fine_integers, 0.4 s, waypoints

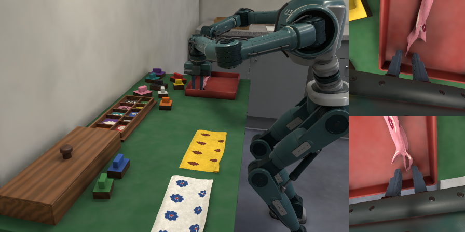R 464 -123 25, 0 0 -100, 100 2 0, 22. L 464 122 26, -1 0 -100, -100 0 1, 22. Base. Camera 218 1477 490, 23 -89 -40, -97 -25 0
46371,-12280,2528,-21945,-22439,-3,2235,46418,12156,2578,22166,-22177,-61,2225,0,0,0

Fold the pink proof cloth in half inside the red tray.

46119,-12133,5458,-20569,-23918,117,2579,46418,12154,5317,20627,-23464,9,3924,-2,2,0
